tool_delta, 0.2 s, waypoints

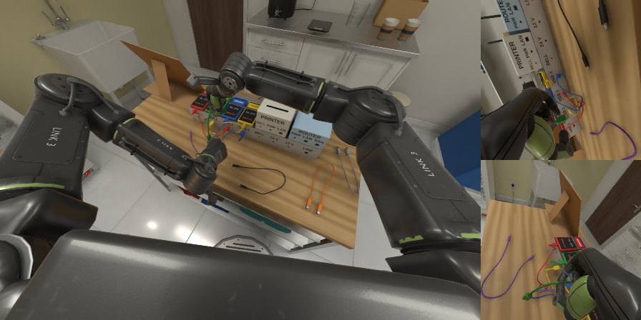R -99 398 461, -17 98 -8, -42 0 91, 0, tips 18 38 106, 19 51 108, 7 46 62, -10 44 55, -22 42 50. L -122 482 356, -57 50 65, -81 -18 -57, 16, tips 18 -25 106, 17 -69 108, 6 -44 74, -10 -40 66, -22 -39 60. Base. Head 7 57. Camera 604, 0 84 54, 100 0 0

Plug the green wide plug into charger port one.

R500500501t501510495i502491494m500500499r500500500l500500500 L494493514501498502501t500500500i500500500m500500499r500500500l501500499 B500500500
